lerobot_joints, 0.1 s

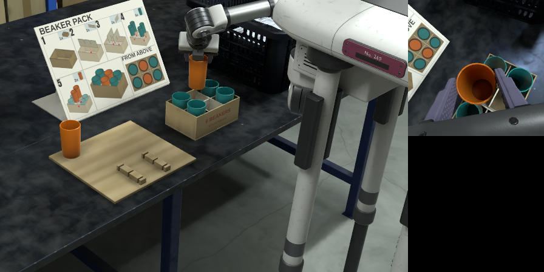R joints 62 107 -87 128 -112 98 113, 710 -81 987, 44 -48 -76, -73 -68 0, 55. Torso joints 610. Camera -577 1232 1842, 59 -62 -52, -70 -71 6
{"j1.pos": 61.9, "j2.pos": 107.2, "j3.pos": -87.0, "j4.pos": 128.3, "j5.pos": -111.9, "j6.pos": 98.1, "j7.pos": 112.6, "grip.pos": 50, "t1.pos": 610.2}

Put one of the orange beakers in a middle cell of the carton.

{"j1.pos": 62.0, "j2.pos": 105.6, "j3.pos": -89.5, "j4.pos": 129.3, "j5.pos": -115.0, "j6.pos": 96.6, "j7.pos": 114.1, "grip.pos": 46, "t1.pos": 610.2}
